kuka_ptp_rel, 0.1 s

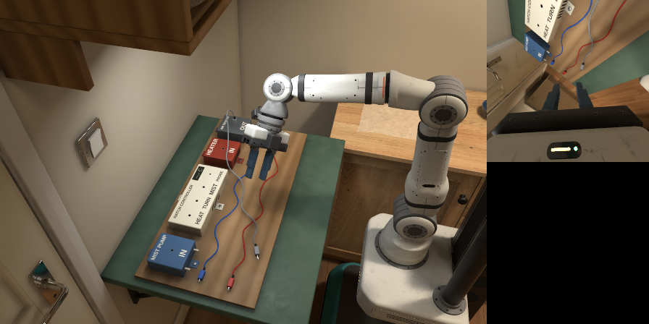R joints -2 0 99 38 75 42, 494 151 212, 11 59 -80, -71 -51 -48, 32. Torso joints 279. Camera 285 866 990, 23 -68 -70, -96 -29 -3

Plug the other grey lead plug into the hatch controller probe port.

PTP_REL {A1 -2.40, A2 1.20, A3 -0.06, A4 0.76, A5 0.15, A6 4.18}
